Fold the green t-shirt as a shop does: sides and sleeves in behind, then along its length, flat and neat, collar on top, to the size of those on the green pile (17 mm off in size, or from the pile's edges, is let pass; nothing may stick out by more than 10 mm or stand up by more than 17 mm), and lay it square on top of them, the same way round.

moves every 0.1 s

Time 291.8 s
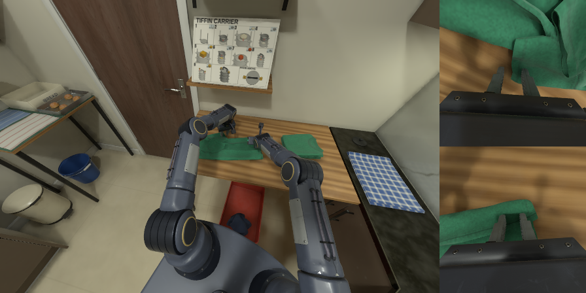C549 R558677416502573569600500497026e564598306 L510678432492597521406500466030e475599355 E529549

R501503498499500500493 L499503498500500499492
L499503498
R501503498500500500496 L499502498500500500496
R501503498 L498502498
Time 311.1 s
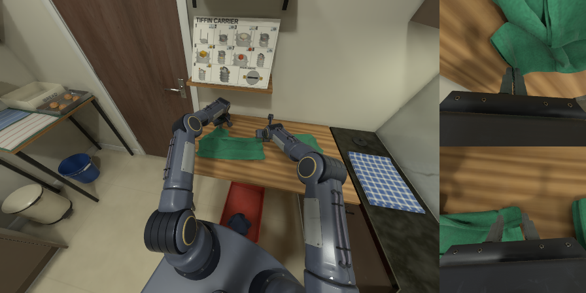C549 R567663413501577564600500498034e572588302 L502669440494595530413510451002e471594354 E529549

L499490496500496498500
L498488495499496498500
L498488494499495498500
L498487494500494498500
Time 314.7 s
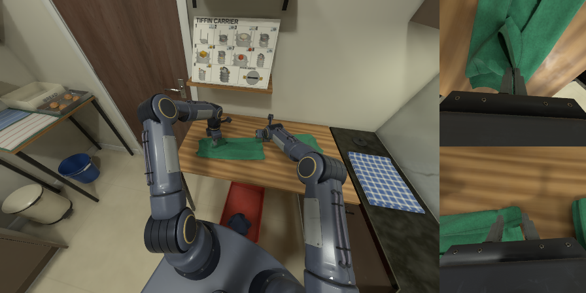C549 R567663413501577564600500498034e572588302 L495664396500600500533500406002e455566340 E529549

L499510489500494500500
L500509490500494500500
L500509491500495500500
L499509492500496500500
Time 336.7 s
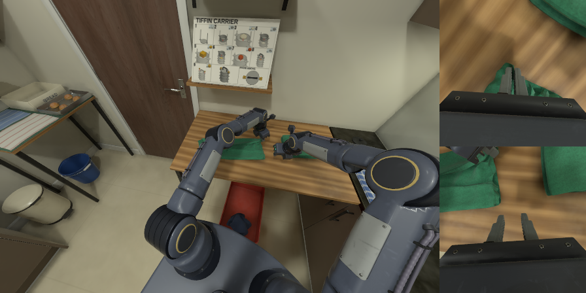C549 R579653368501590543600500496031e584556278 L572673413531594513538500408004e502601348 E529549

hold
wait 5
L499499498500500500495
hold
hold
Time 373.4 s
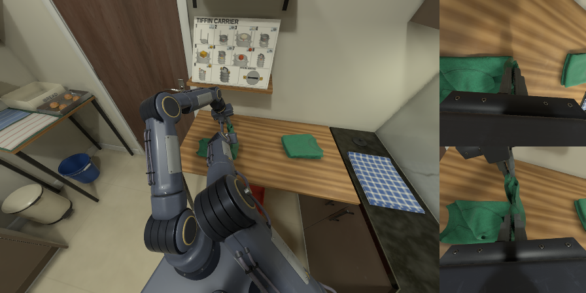C549 R513640387522562575596472494006e505569272 L515641417539590520592461495004e459564339 E529549

R485506499 L485505499499500496500
R487506499500500498500 L487505500500500497500
R493503499 L493503499
L498501498500500499500
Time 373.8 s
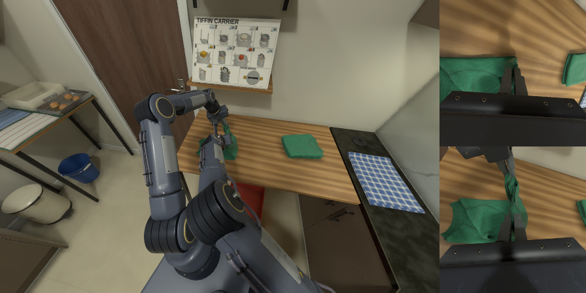C549 R509642387524561575595470494006e501574271 L511644418543588520590457495004e455565339 E529549

hold
L501499499
hold
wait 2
R501498498
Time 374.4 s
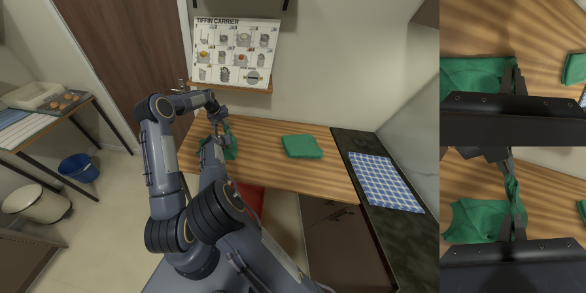C549 R509642387524561575595470494006e501574271 L511644418543588520590457495004e454565339 E529549

hold
hold
hold
Re504498503
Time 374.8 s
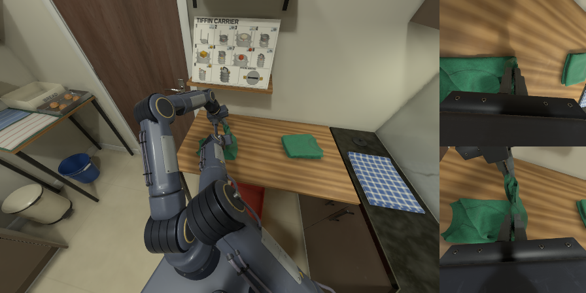C549 R509642387524561575595470494006e501574271 L511644418543588520590457495004e454565339 E529549

Re508495505
R501499499e510494506
Re510494506
R500499499
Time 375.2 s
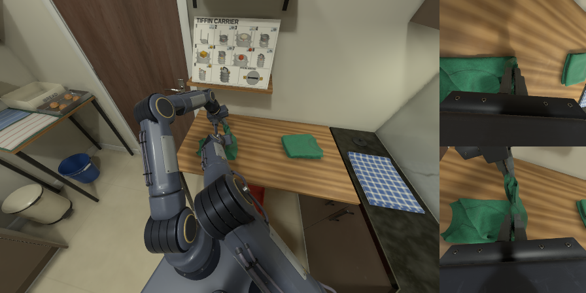C549 R509642387524561575595470494006e504571273 L511644418543588520590457495004e454565339 E529549

R497502499e503501504 L497501498
R492506499500500499500 L493505498501500498500
R490508499500500498500 L490507499501500497500
R487509499500499497500 L488508500500500496500
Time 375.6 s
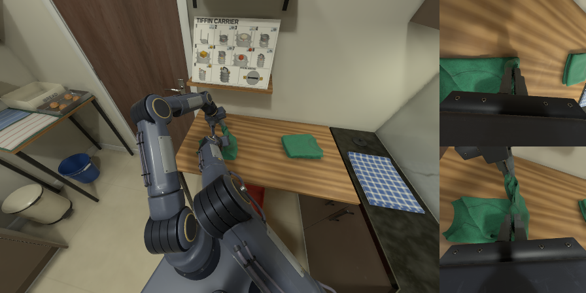C549 R506645388525561575595468494006e504573274 L507646418545587520589455495004e452566339 E529549

R487510499500499497500 L487510500499500496500
R487511499500500496500e494515505 L486510500500500495500
R486512499500500496500e494517506 L485511499500500495500
R485512500500500496500 L485512499500500495500
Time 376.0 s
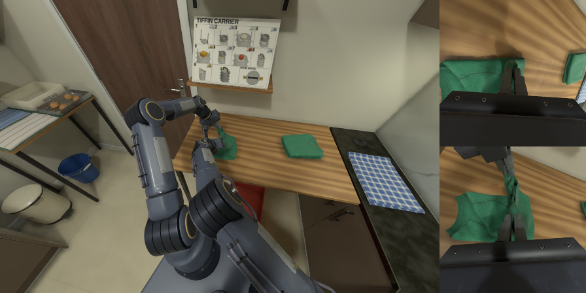C549 R500650388528560575593462495006e500579275 L501651418551584520586448495004e445570339 E529549

R484514500500500496500 L485514500500500494500
R484515499500500496500 L484514500500500494500
R484515499500500496500 L484514499500500495500
R484515499500500497500 L484514499500500496500
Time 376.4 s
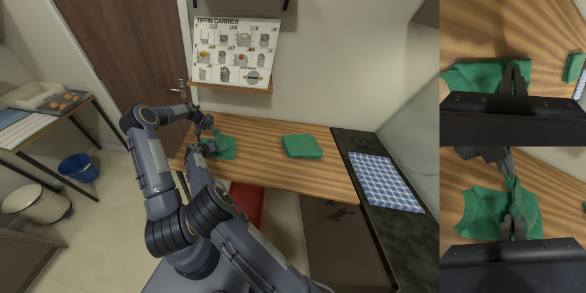C549 R492657388532558575590457495006e497588276 L494658418558579519581442495004e438575340 E529549

R484515500500500498500 L483514500500500497500
R484515500 L483514500500500498500e485518502
R484514499500500499500 L484514499500500498500e486517502
R485513499e503519509 L484513499500500498500
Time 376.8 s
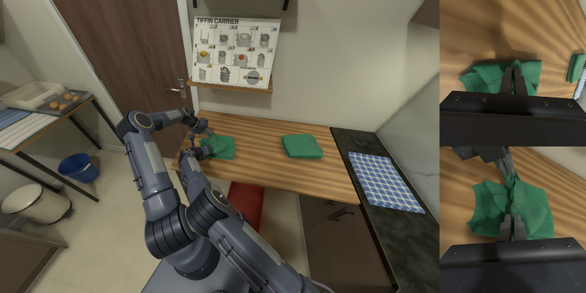C549 R485664389533558575589455495006e496598279 L487665419561577519579439495004e432582341 E529549

R486511500500499499500 L485511500500500498500
R487510500 L486511500500500498500
R486509499 L487509499
R486508499500500499500 L487507499500500499500
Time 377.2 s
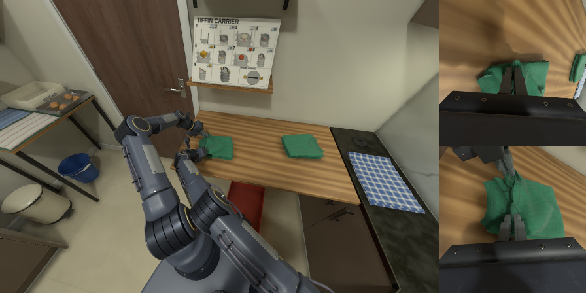C549 R479668389534557575589454495006e497605281 L481669419562576519578437495004e429587341 E529549

R488506499 L488506499500500499500
R491505499 L489505499500500499500
R495502499 L495502499500500499500
hold
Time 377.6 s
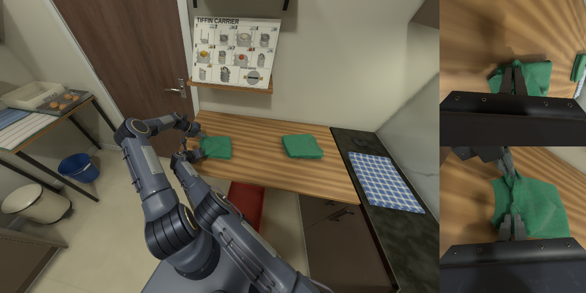C549 R475671389534557575588453495006e498613283 L477671419563575519577436496004e427589340 E529549

hold
hold
R500499498501500501500 L499500499
R498500498501500502500 L497501499
R498500499501500502500 L496501499500500499500
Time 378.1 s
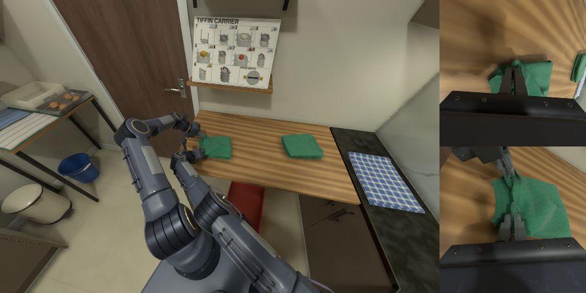C549 R475671389533557575589455495006e498613283 L476672420563575519577436495004e426590340 E529549

R498500499501501502504 L497501499500500499510
R498499498500500502500 L498500499501500500505
R499499498500500502511 L498499499501500500512
R498499498500500502500 L498498499
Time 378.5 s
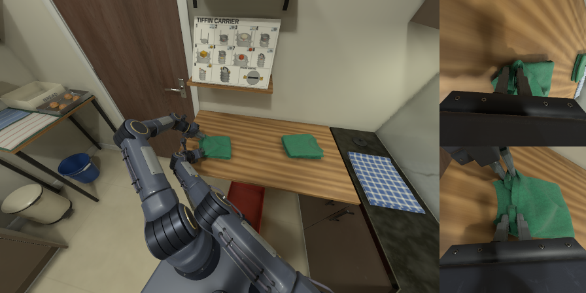C549 R474671390532558575590457494017e498614283 L475672420564574519576436495014e425591340 E529549

R498500498500500503508 L498498499500500500510
R498498498501500504500e503497503 L497497499500500501500e499502501
R497497498501500504506 L495496499500500502512e500499500
R497496499500500504500 L495496499500500502500e502497501
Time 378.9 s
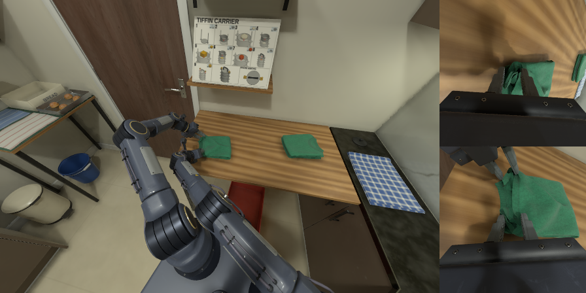C549 R472671390529559575592462494031e498612284 L473672420563575519577437495030e425591340 E529549

R497496498500500504500 L496496499500500503500e503496501
R499495498500500504500 L497495499501500505500
R500495498501500504506 L498495499501500506506
R500494498501500505500 L498495499501500508500
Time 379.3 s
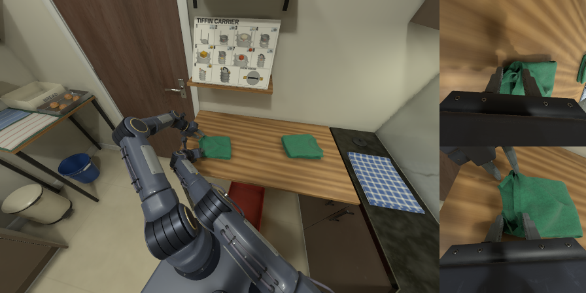C549 R471670390526560576594468494037e498609284 L472671420558579520581442495036e427587340 E529549

R501494498500500505504 L497494499501500510504
R500493498500500505500 L498494499501500511500
R500493498500500505504 L499493499501500512504
R500492499501500506500 L500493498501500513500
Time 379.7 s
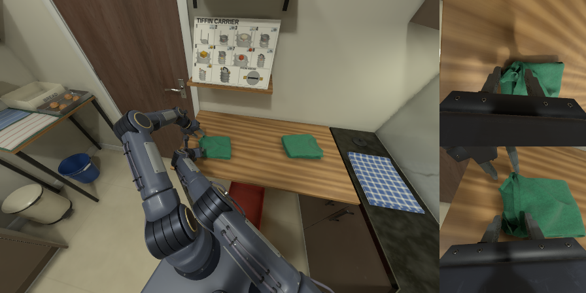C549 R471667390521562576597475494045e498603283 L471669420545587521589456494044e432580340 E529549

R500492499501500506503 L501493498501499513503
R500493498500499505500 L501493498501499511500
R499494498500499505503 L502493498501500510503
R500494499500500504500 L503494498501500509500
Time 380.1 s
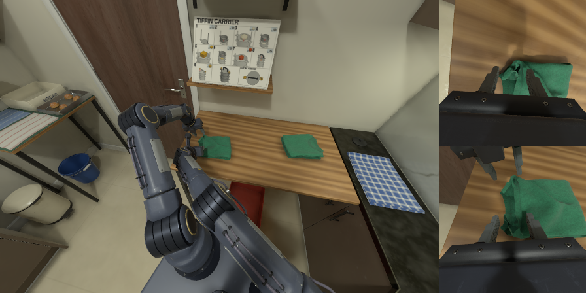C549 R471665390515563576598483494051e499598282 L471666420529593522596472494050e440573339 E529549

R500496498500500503500 L503495498501500508500
hold
R500498498501500501500 L501498498500500502500
hold
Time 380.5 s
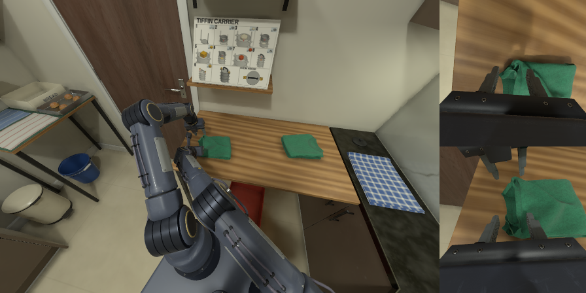C549 R470664390514563576599486494051e499596282 L472665420522595523598479494050e444570339 E529549

hold
R501499499 L500500499500500500497
R500501499 L500502499500500501497
R500504499 L501504499500500503500
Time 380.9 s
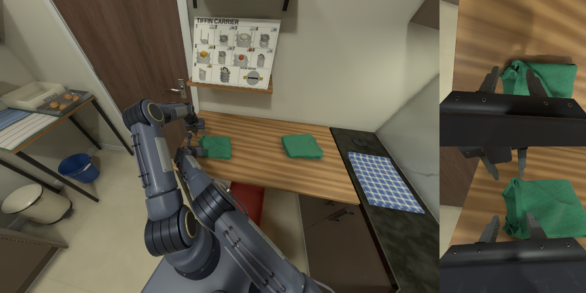C549 R470664390514563576599486494051e499597282 L472666420521595523598480494050e444571340 E529549

R500505499499500501500 L502504499501500503500
R500504499 L502504500501500503500
R499504498500500501500 L500504500500500504500
R499504498 L500504499500500504500
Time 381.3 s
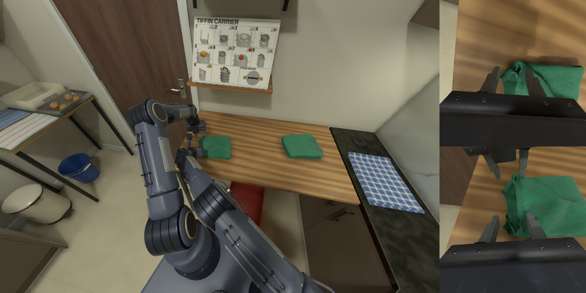C549 R470667390513564576599487494051e499598282 L472668420516596523599485494047e447571341 E529549

R500504499 L501504499
R500504499 L500505499
R500505498 L500505499
R501505498 L500504498500500501500
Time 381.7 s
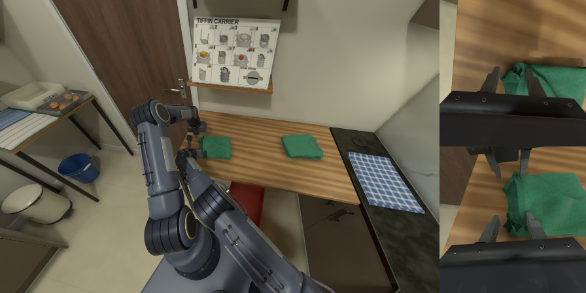C549 R470669390513564576599487494051e499600283 L472671420514596523599487494047e448572342 E529549

R501504498 L501504498
R501504499 L501504499
R500505499 L500504499
R500505498 L500504499
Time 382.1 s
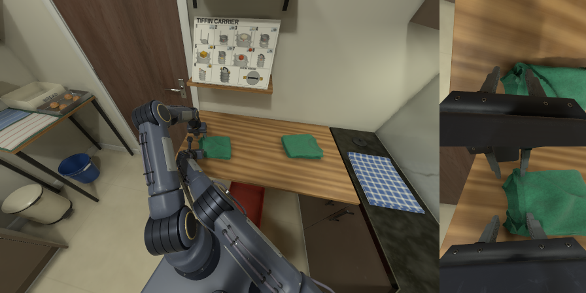C549 R470672390513564576599487494051e499602283 L472673420513596523599488494047e448573342 E529549

R500504498 L501505498
R501504499 L500505498
R501504499 L500504499
R501504499 L500504499
